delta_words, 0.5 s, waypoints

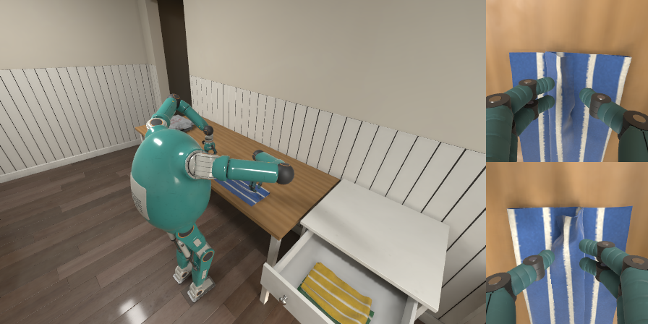R 124 801 998, 3 100 1, -69 3 -72, 27, tips 0 -23 146, 12 21 147, -12 22 147. L -209 799 1326, 3 100 2, 72 -3 70, 27, tips 0 23 146, 12 -22 147, -12 -22 147. Base. Camera 1666, 2 52 85, 100 -5 0

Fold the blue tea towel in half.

R left 10 up 4 away 37 tipnear 1 cw 1 tipleft 1 close 1t500500500i500500500m500499500 L right 37 up 3 near 10 tipnear 1 ccw 1 tipleft 1 close 1t500499500i500501500m500500500 B500500500
